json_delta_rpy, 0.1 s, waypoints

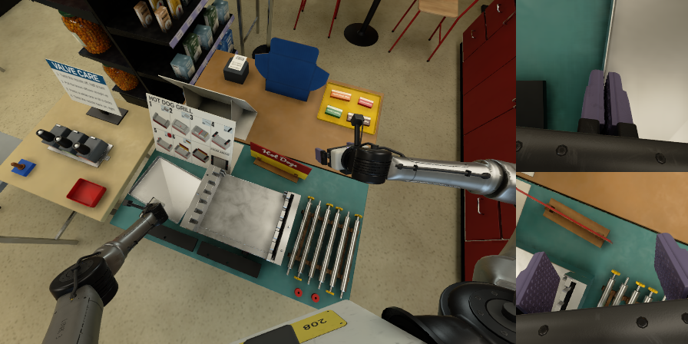R 417 -331 379, 62 -6 -79, -10 -99 0, 94. L 533 406 26, 47 45 -76, 69 -72 0, 3. Base. Head -17 69. Camera 213 -16 942, 34 -11 -93, -29 -96 0

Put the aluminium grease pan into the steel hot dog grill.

{"right": {"position": {"x": 0.2, "y": 0.3, "z": 0.1}, "rotation": {"roll": 0.3, "pitch": -0.1, "yaw": 0.5}}, "left": {"position": {"x": 0.1, "y": 0.5, "z": 72.1}, "rotation": {"roll": 0.4, "pitch": -0.2, "yaw": 0.1}, "grip": 0.00}, "base": {"forward": 0.0, "left": 0.4, "turn_left": 0.0}, "head": {"pan": -0.4, "tilt": -0.2}}
